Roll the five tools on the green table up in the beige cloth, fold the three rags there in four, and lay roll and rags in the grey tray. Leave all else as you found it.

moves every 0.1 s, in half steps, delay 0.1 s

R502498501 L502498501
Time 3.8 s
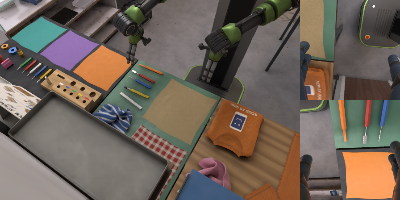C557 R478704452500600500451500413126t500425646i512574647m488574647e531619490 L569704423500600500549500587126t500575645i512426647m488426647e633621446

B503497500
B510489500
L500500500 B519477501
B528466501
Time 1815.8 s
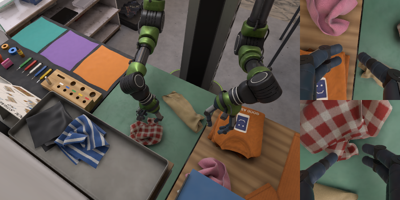C557 R494724366499600501411499546042t500470645i512529647m488528646e499661458 L557688338481594471415498552026t500522645i512479647m488479646e600668424

R500496503m500501500
hold
R499496504
hold
hold
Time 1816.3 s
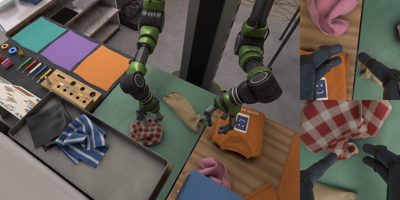C557 R493724367499600501411499546042t500470645i512529647m488529646e499661459 L557688338481594471415498552026t500522645i512479647m488479646e600668424

hold
hold
R498498503
hold
R499496504
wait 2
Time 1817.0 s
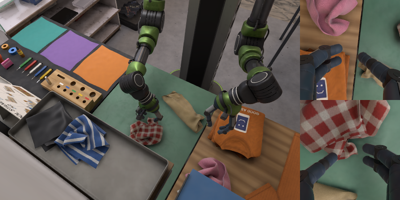C557 R493723367499600500411499546042t500470645i512529647m488529646e499661459 L557688338481594471415498552026t500522645i512479647m488479646e600668424

hold
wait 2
R504498498494500491500
R509498494489500482500
R512498494485500474500
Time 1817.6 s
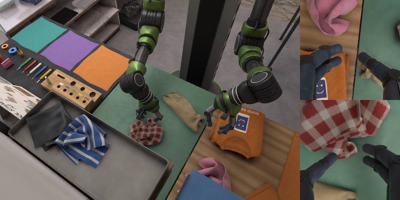C557 R494723367501600499411502546042t500470645i512529647m488529646e498662459 L557688338481594471415498552026t500522645i512479647m488479646e600668424

R512498494485500471500
R509498494485500471500
R506500495485500471500
R505500496483500472500
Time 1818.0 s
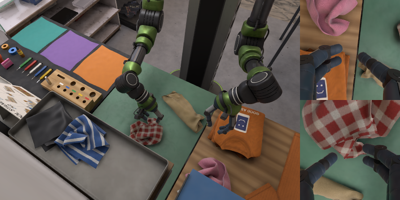C557 R496723365518598490413521545042t500470645i512529647m488529646e496662461 L557688338481594471415498552026t500522645i512479647m488479646e600668424

R504500498485500474500
R502502501489500482500
R500504503
R500508503
